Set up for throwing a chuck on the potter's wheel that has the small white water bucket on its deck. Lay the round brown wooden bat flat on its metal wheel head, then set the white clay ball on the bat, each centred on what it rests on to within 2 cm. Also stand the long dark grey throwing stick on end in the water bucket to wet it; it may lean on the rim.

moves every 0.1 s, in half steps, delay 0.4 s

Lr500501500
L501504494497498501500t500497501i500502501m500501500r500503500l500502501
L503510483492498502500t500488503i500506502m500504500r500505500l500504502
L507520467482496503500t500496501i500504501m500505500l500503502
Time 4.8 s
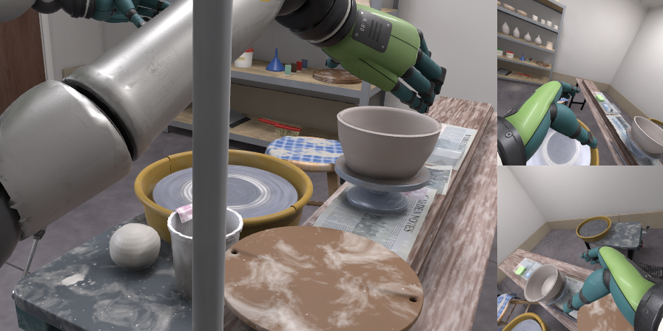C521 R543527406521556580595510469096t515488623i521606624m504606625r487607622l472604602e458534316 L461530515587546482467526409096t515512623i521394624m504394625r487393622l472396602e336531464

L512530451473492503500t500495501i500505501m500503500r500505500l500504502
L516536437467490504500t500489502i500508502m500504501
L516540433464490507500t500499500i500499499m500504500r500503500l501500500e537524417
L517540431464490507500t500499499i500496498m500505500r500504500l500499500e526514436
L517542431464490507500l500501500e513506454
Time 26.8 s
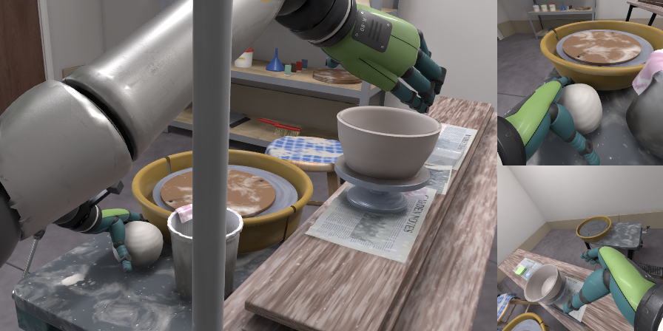C521 R543527406521556580595510469096t515488623i521606624m504606625r487607622l472604602e458534316 L452643483555584497495500400096t515534609i521375611m504373612r487374609l470378587e368541452

Lt500508494m500512504r500512503l500510507
Lm500512502r500512501l501510506
Lm500510501r500512500l501508504
Lm500513500r500513500l501509504
Lm500512500r500512500l500509504
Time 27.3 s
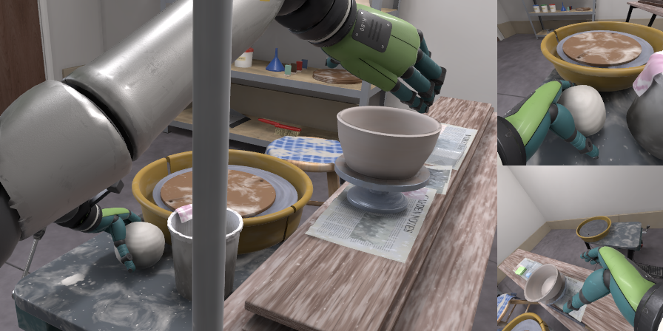C521 R543527406521556580595509469096t515488623i521606624m504606625r487607622l472604602e458534316 L451643484555584498495500400096t515525616i522386620m504392624r487393621l472394601e367541452

L501500498t501497502i499501500m500501500r500489500l500493497
Lt501487508i499507503m501503500
Lt501476512i499514505m501506500r500487500
Lt501473512i500515505m501509500
Lt501477509
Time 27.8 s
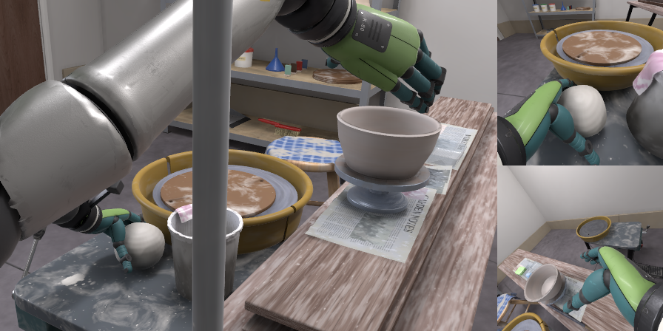C521 R543527406521556580595509469096t515488623i521606624m504606625r487607622l472604602e458534316 L452643484555584497495500400096t515533610i522383617m503403625r487411621l472408608e368541452

Lt501481506i500509503
Lt501483504i499510503m500511500r500501500l500501501
Lt501484503r500502500l500502501
Lt501480504i499517506m501523498r500505500l500504502
Lt500472503i499523508r500509500l500507504
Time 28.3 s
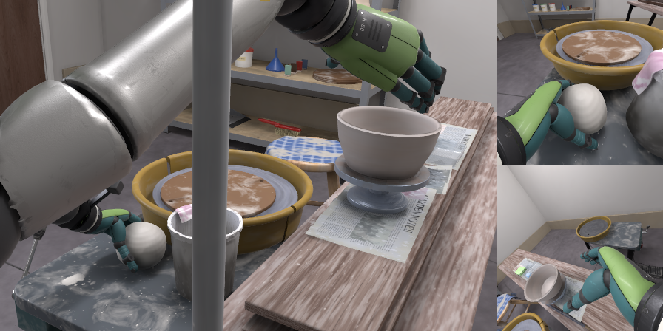C521 R543527406521556580595509469096t515488623i521606624m504606625r487607622l472604602e458534316 L452643483555584497495500400096t516513621i521392620m504401625r487397622l472397603e368541452

Lt500472502i500524508m501524498r500513500l500508504
L500498500t499470502i499526507r500511500l500507503
L498494499t499469502i499528506m501522497r500507500l500506502
L500482500t499469503
L502464501
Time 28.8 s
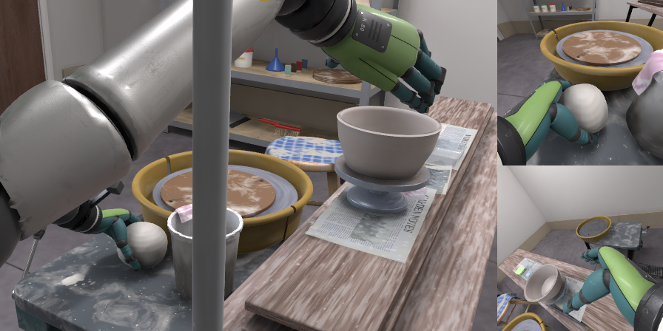C521 R543527406521556580595509469096t515488623i521606624m504606625r487607622l472604602e458534316 L452643484555584498495500400096t517508623i521390622m503404626r487404622l473404607e368541452

L506442506500498500500t501468503m503521497r500501500
L507424511i498523504
L506404513t503464505i498525503m503523497r500503500l500502500e446488522
L506396513l500503500e447484532
L515400518501502498500e464486534
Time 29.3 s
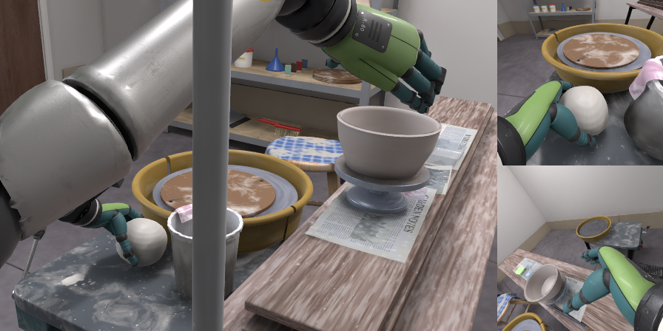C521 R543527406521556580595510469096t515488623i521606624m504606625r487607622l472604602e458534316 L452638483554584497496500400094t513510623i523396624m501407626r487413622l472412609e364541452

L523416527e486488536
L534434545500502500500e510490543
L546454564499502502500e536492549
L556472579501502503500e554492550
L562480585501504503500e565490552
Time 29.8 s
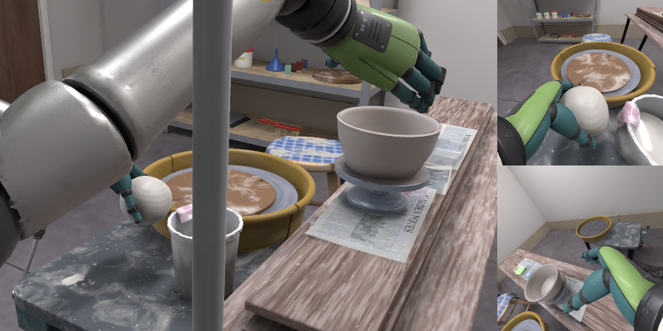C521 R543527406521556580595510469096t515488623i521606624m504606625r487607622l472604602e458534316 L455615488554584498496500400095t513513623i523397624m501407627r487413622l472415609e351538457

L563482586501504503500e570486550
L560486584501502503500r501503500e573484545
L554496578501502503500e574484536
L551508571e577484526
L544520560e579484516
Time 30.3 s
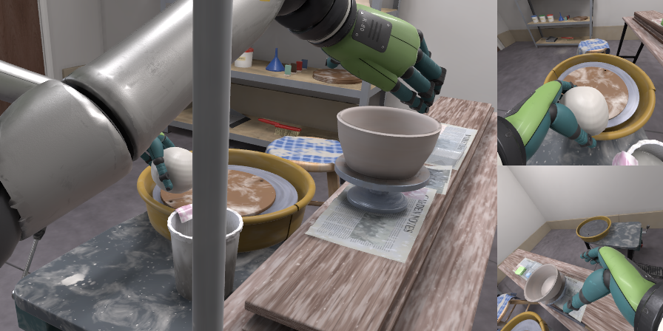C521 R543527406521556580595509469096t515488623i521606624m504606625r487607622l472604602e458534316 L469607507552585496493500400095t513512623i523397624m501407627r487413622l472415609e361536469

L537530552e582484506
L527528541e575484502
L521520528
L512508516
hold
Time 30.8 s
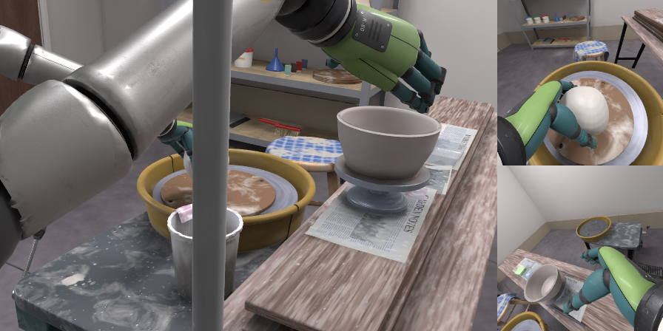C521 R543527406521556580595509469096t515488623i521606624m504606625r487607622l472604602e458534316 L483610526550586496492500400095t514512623i523397624m501407627r487413622l472415609e382532478

hold
hold
hold
L499500502
L500504504499498502500
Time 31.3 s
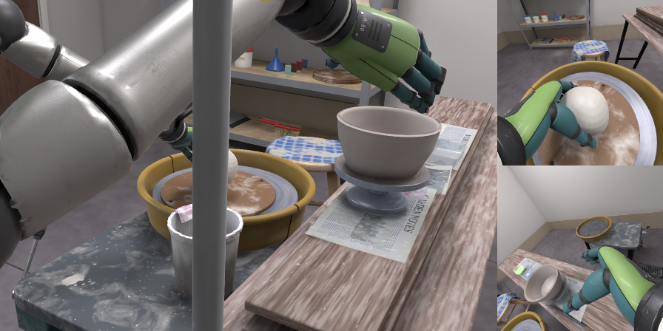C521 R543527406521556580595510469096t515488623i521606624m504606625r487607622l472604602e458534316 L487615531550586496492500400094t514512623i524397624m501407627r487413622l472415609e395529478

L500510507500496500500
L501514510
L500516512500496500500
L500514512
L500512507
L500514504500498500500t502463504i497523503m503521497l500499500
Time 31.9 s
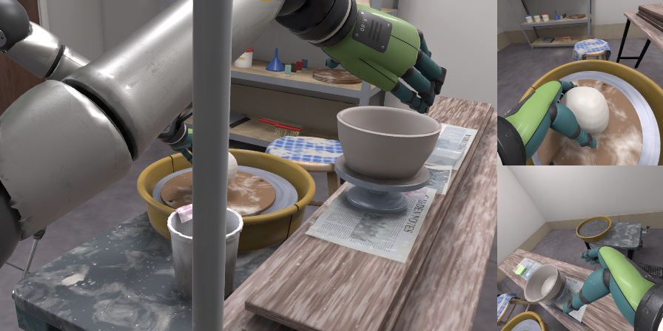C521 R543527406521556580595509469096t515488623i521606624m504606625r487607622l472604602e458534316 L487617532550587497493500400094t514512623i524397624m501407627r487413622l472415609e398528477

Lt502475504i497514502m503511497r500494500l500492498
Lt500497500i497497498m503491496r501483498l500484494
Lt498511495i497488494m503483495r501476496l500476488
Lt498514493i498487494m503478493l500480488
Lt499514493i499486494m502479493r500485495l500487491
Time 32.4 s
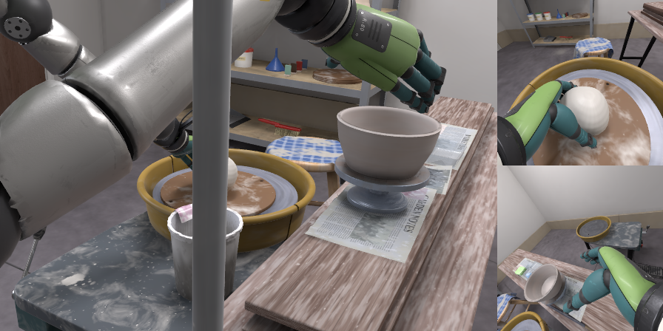C521 R543527406521556580595509469096t515488623i521606624m504606625r487607622l472604602e458534316 L487621535551586498496500400094t515512623i524397624m501407627r487414622l472414609e410523475

Lt501506496i500494497m501489496r499490496l500494496
Lt501501499i500499500m500498499
Li500502501r500497499
hold
Lm500501500
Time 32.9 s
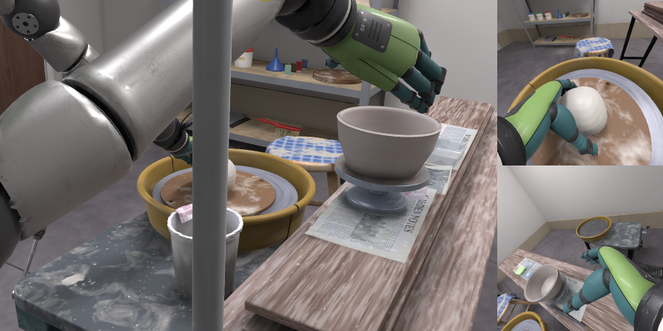C521 R543527406521556580595510469096t515488623i521606624m504606625r487607622l472604602e458534316 L487621535550586498496500400096t514523617i521383618m504384620r488389618l472388596e411522475

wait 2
L501494494r500500499
L496476500t500501500i500499500m500499500l500499499e429540495
L484454507r500499499
L479438508t500500501i500503502m500502502r500502502l500502502
L475440495504504500500t500496502i500504502m500501500r500504503l500503503
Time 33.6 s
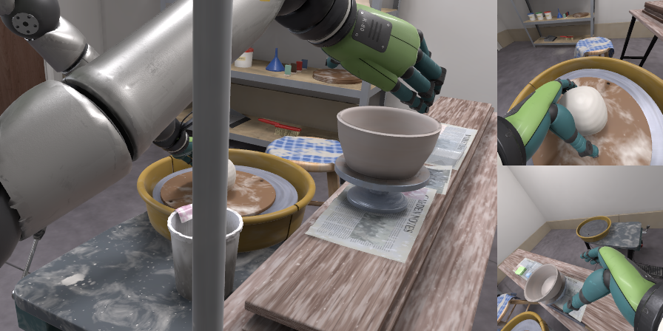C521 R543527406521556580595510469096t515488623i521606624m504606625r487607622l472604602e458534316 L487622534550587498496500400096t515523617i521383618m504382618r488382615l472386595e411522475

L467446485508506502500t501490504i500508503m500504501r500508505l500507505
L454468471512512503500t501496502i500506503m500505503r500503502l500503502
L445494459520516502500t500496503m500507505r500505503l500504503
L437510449523520504500t500495503m500504503r500505503l500505503
L440516449525520505500t500495503i500503503m500505503l500505504e425512470
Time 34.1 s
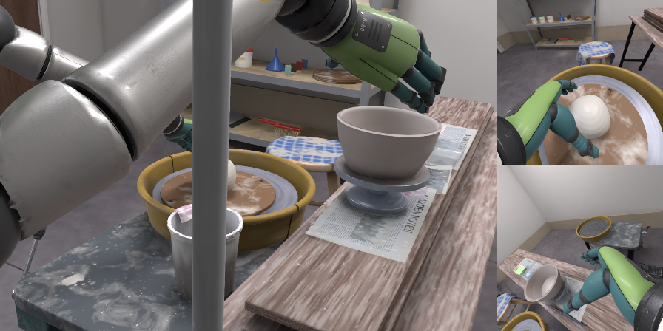C521 R543527406520556580595510469096t515488623i521606624m504606625r487607622l472604602e458534316 L483610534550587499495501400096t515523617i521385619m504383619r488383616l472387596e389531476

L450516459520516505500t500495502i500502502m500501500
L467514474513512501500t500489503i500504501m500503501
L485508486t500499500i500501501m500502501r500501500
L495504493502502501500t500496501i500503501m500502501
L501500498t500505499i500500501
